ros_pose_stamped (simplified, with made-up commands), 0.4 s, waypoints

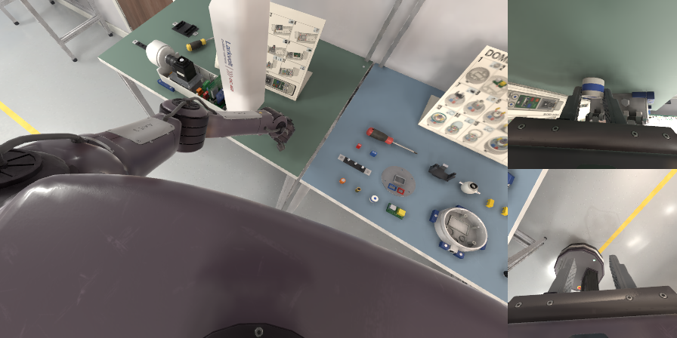R 109 -540 1054, -1 0 -100, -87 -50 0, 50. L 634 186 878, 55 56 -62, -71 70 0, 31. Base. Head 20 66. Camera 110 17 1607, 38 14 -91, 34 -94 0
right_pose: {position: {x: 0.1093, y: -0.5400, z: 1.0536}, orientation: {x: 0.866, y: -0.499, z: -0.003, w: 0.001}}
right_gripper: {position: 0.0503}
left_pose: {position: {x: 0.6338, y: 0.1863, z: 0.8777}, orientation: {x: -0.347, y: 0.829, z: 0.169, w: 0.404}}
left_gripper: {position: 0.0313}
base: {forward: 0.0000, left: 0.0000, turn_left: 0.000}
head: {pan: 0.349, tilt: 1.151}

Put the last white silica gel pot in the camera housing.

right_pose: {position: {x: 0.1092, y: -0.5401, z: 1.0536}, orientation: {x: 0.866, y: -0.499, z: -0.002, w: 0.001}}
left_pose: {position: {x: 0.6093, y: 0.1584, z: 0.9024}, orientation: {x: -0.347, y: 0.829, z: 0.169, w: 0.404}}
left_gripper: {position: 0.0231}
